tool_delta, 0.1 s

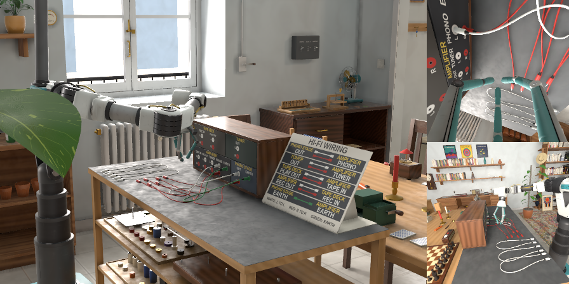R -134 588 2521, 0 93 36, -98 8 -20, 20, tips 0 -17 199, 14 8 199, -14 8 200. Base. Camera 700, 0 20 98, 100 0 0

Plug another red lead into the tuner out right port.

R474552527480496449501t500500500i499500500m500500500 B500500500
